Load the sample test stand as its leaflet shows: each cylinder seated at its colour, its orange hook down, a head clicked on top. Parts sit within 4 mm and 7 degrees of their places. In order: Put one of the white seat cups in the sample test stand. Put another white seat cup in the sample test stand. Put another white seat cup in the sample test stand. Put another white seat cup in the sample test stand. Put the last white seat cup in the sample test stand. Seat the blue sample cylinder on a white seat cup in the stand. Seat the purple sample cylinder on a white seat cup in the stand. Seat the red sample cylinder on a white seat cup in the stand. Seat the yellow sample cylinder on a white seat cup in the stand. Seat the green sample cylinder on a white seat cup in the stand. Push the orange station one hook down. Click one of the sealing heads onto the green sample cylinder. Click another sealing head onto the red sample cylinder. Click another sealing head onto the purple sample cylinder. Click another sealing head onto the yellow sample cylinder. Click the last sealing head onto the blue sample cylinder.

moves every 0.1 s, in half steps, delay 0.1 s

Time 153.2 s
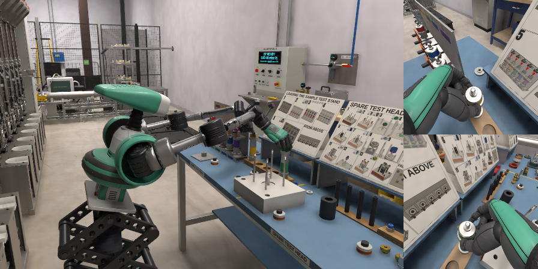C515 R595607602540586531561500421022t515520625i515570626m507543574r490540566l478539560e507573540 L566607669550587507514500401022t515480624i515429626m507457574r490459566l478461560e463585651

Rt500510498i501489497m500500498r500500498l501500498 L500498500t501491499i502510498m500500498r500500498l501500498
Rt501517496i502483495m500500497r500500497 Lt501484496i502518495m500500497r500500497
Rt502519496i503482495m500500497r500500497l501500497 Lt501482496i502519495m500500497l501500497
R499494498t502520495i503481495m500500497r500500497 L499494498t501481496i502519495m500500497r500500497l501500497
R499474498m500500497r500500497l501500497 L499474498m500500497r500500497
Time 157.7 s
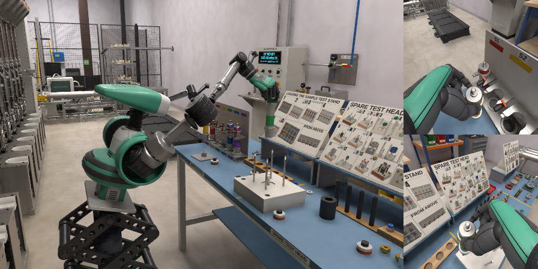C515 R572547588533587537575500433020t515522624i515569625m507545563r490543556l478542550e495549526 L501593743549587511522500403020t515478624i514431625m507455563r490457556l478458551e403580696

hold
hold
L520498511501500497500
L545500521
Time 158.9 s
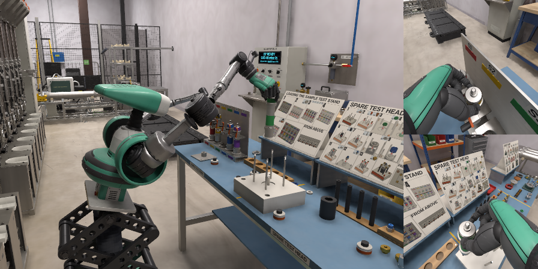C515 R572547588533587537575500433020t515522624i515569625m507545563r490543556l478542550e495548526 L521598752553584513523500403020t513478624i514430625m507455563r490457556l478458551e424579690

L496532500
L495532498
L496522495
Rt503519496 L497506497
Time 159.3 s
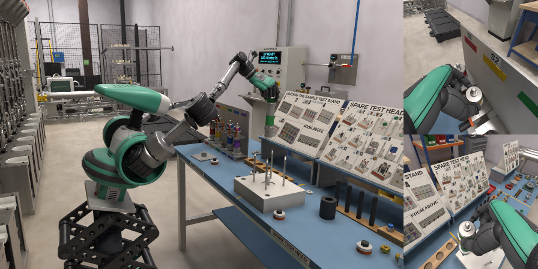C515 R572547588533587537575500433020t515522624i515569625m507545563r490543556l478542550e495548526 L520604752553584513523500403020t515478624i515431625m507455563r490457556l478458551e422581692

hold
hold
hold
L498506501t500490498i501510498
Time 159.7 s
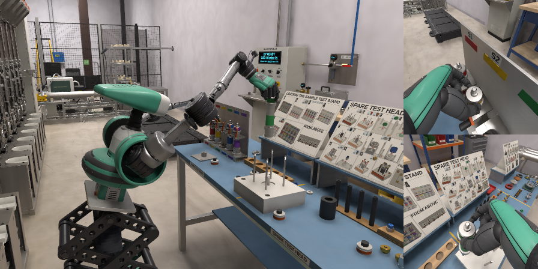C515 R572547588533587537575500433020t515522624i515569625m507545563r490543556l478542550e495548526 L520604752553584513523500403020t516478624i515431625m507455563r490457556l478458551e421581692

L498508501t501500500i500501500
Lt500501500i500499500
Lt500502500i500498500
L500504500t499502500i500498500
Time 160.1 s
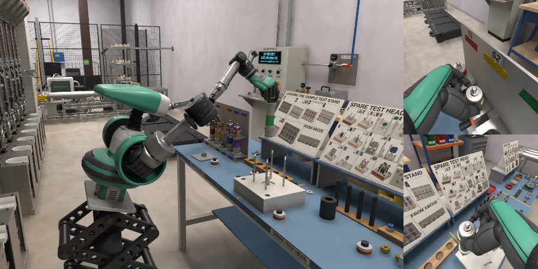C515 R572547588533587537575500433020t515522624i515569625m507545563r490543556l478542550e495548526 L520605752553584513523500403024t517480625i514428626m507455563r490457556l478458551e421582692

L497498499t499503500i500498500
L487476495t498508500i500492500m500501504r500500503l500501503
L473452488t498515500i501487500m500502507r500501504
Re498500501 L445434477t497515499m500502507r500503504l501502506e446478512
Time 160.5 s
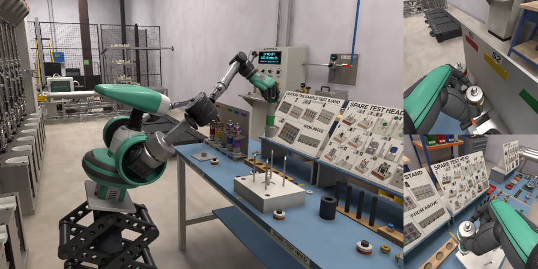C515 R572547588533587537575500433020t515522624i515569625m507545563r490543556l478542550e495548526 L518601751553584513523500403035t516488625i515420626m507457567r490458559l478459553e420581692

L427434461500502500500t499505500m499500506r500502505l500501503e426482516
L436442437500508500500t500499500i500499500m499499505r500501505l500500503e425490515
L464452413500514500500t501496500l500500502e449494508
L486470394500518500500t500498500e467494504
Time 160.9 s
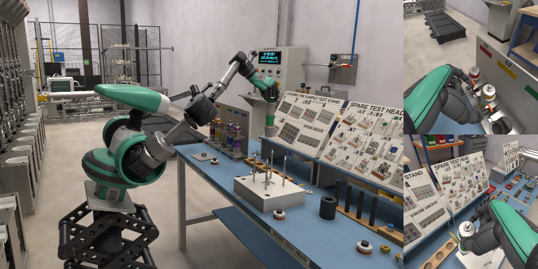C515 R571547588533587537575500433020t515522624i515569625m507545563r490543556l478542550e495548526 L507589740554583511519501402042t515493624i515415626m506457574r490460564l478460557e406578695

L499486384498520501500t500499500r500500502l501501502
L502496380497522499500l501500501
L502502380497522499500l501500501
L503512382499522498500
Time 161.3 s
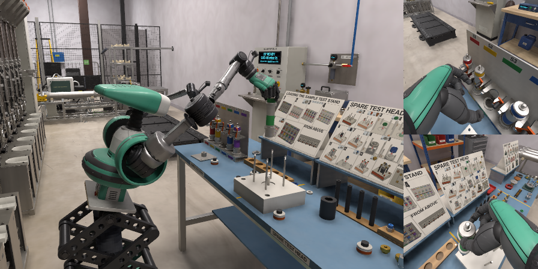C515 R572547588533587537575500433020t515522624i515569625m507545563r490543556l478542550e495548526 L508588716556583503505500400041t515492624i515415626m506457574r490460566l479461559e402578696

L504524384500522500500e496500500
L504542388500522500500e494502501
L504554395498522501500
L502566404497522499500
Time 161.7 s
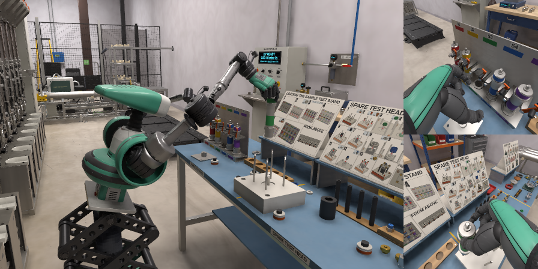C515 R572547588533587537575500433020t515522624i515569625m507545563r490543556l478542550e495549526 L509595694556583495491501400041t515492624i515415626m506457574r490460566l479461559e401579696

L502576409499522498500
L502580413499520498500
L502578418500518500500
L502564433498516501500
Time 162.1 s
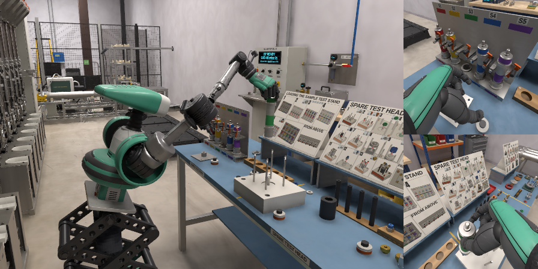C515 R572547588533587537575500433020t515522624i515569625m507545563r490543556l478542550e495549526 L509611676556582488477501403041t515492624i515415626m506457574r490460566l479461559e402583697

L502546451497512499500e509504500
L499522474499508498500
L498506490
hold
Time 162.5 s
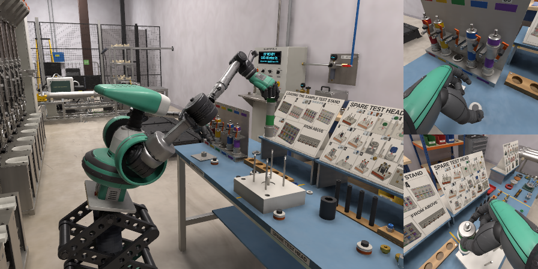C515 R571547588533587537575500433020t515522624i515569625m507545563r490543556l478542550e495548526 L509617669555582484471500404041t515492624i515415626m506457574r490460566l479461559e403584697

hold
hold
hold
hold
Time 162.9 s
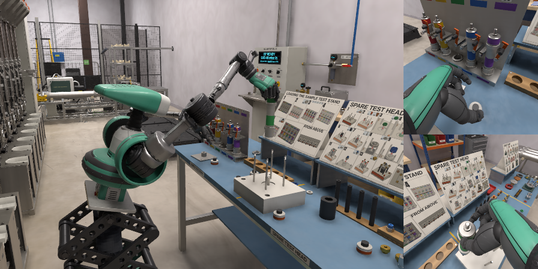C515 R572547588533587537575500433020t515522624i515569625m507545563r490543556l478542550e495548526 L509617669555582484471500404041t515492624i515415626m506457574r490460566l479461559e403584697

L498498501
hold
hold
hold
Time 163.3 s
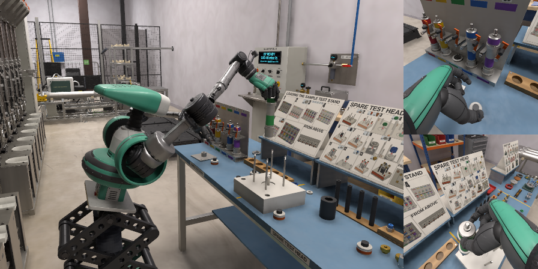C515 R572547588533587537575500433020t515522624i515569625m507545563r490543556l478542550e495548526 L509617669555582484471500404041t515492624i515415626m506457574r490460566l479461559e403584697

B500501500
B500504499
B499509498
B499514497
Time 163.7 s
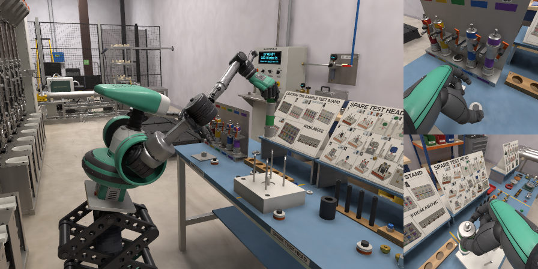C515 R571547589533587537574500433020t515522624i515569625m507545563r490543556l478542550e494548527 L509617671555582484471500404041t515492624i515415626m506457574r490460566l479461559e402584698

B498519496
B498524495
B498529494
B498534494
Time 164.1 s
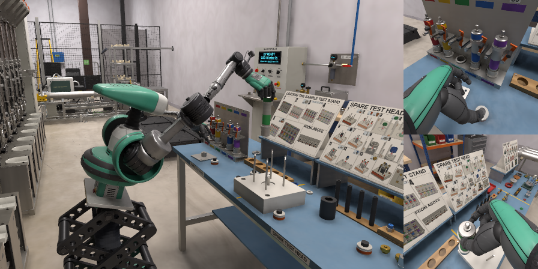C515 R567547595534587537574500432020t515522624i515569625m507545563r490543556l478542550e489548534 L506617677555582483470500405041t515492624i515415626m506457574r490460566l479461559e400584706

B498538493
B497543492
B497547491
B496551490
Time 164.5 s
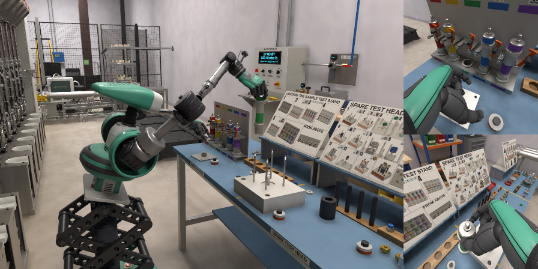C515 R560547606534587536572500431020t515522624i515569625m507545563r490543556l478542550e481548547 L501617689554582482468500405041t515492624i515415626m506457574r490460566l479461559e395584721

B497553489
B496557488
R498498501 B496560488
B496563488
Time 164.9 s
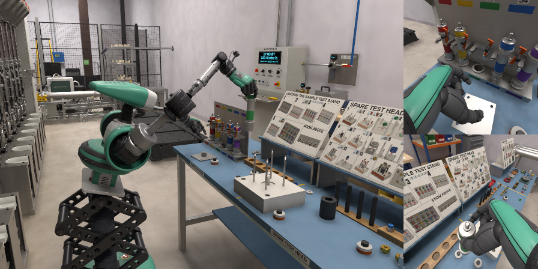C515 R551547621536587535570500428020t515522624i515569625m507545563r490543556l478542550e470548564 L495617706554582480465500406041t515492624i515415626m506457574r490460566l479461559e390584741

B496565488
B496567487
B496569486
B496570486
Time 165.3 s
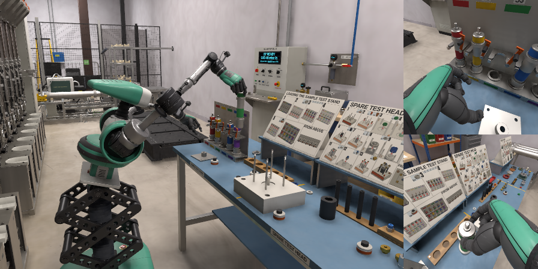C515 R540547642537587534567500426020t515522624i515569625m507545563r490543556l478542550e458548585 L487617729553582478461500408041t515492624i515415626m506457574r490460566l479461559e385584765

B495571486
B495572486
B495572486
B496572486
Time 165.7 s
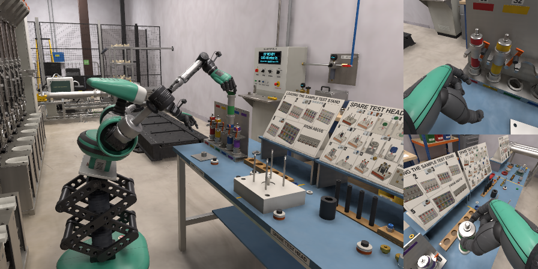C515 R529547662538587532564500423020t515522624i515569625m507545563r490543556l478542550e446548609 L480617751552582476457500410041t515492624i515415626m506457574r490460566l479461559e379584791

B496571486
B496571486
B495569486
B496567486
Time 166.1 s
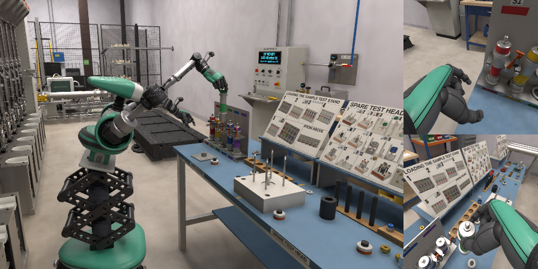C515 R522547679539587531561500421020t515522624i515569625m507545563r490543556l478542550e435548632 L476617770551582474454500411041t515492624i515415626m506457574r490460566l479461559e376584817

B496565487
B496563488
B496561488
B496558489
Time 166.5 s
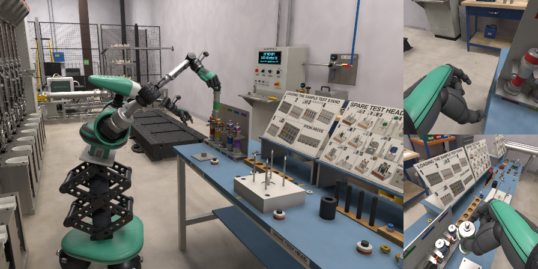C515 R514547698540587529558500419020t515522624i515569625m507545563r490543556l478542550e426548653 L471617790550582472451500413041t515492624i515415626m506457574r490460566l479461559e373584840

B496555489
B497550490
B497547491
B497543492
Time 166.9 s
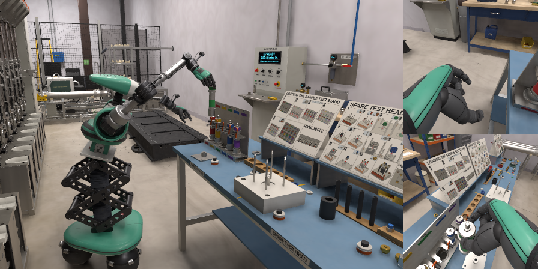C515 R508547715541587528556500417020t516522624i515569625m507545563r490543556l478542550e419548671 L468617808549582470448500414041t515492624i515415626m506457574r490460566l479461559e372584859

B497539492
B498534493
B498530494
B498525495
